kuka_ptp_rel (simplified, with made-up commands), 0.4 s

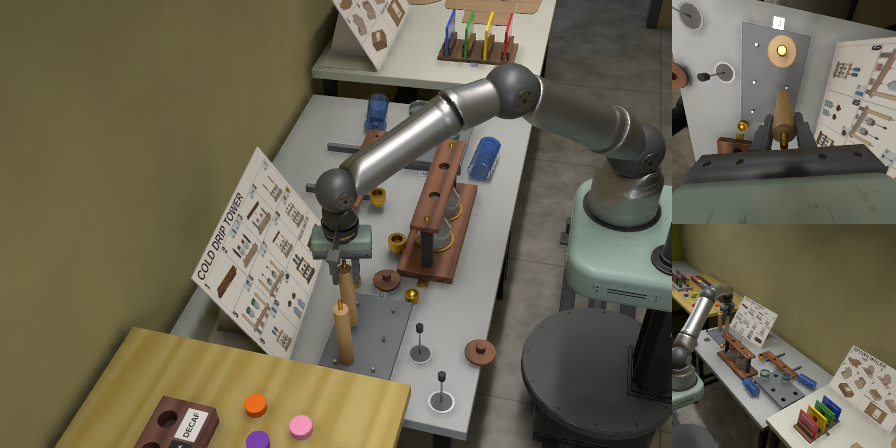R joints -35 48 8 62 -7 70 -62, 550 418 167, 1 0 -100, 97 26 0, 29. Torso joints 418. Camera 178 1348 1217, 28 -69 -67, -95 -30 -8

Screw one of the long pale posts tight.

PTP_REL {A1 1.51, A2 -2.92, A3 0.88, A4 -1.75, A5 0.24, A6 5.03, A7 -2.66}
GRIP(0.0)
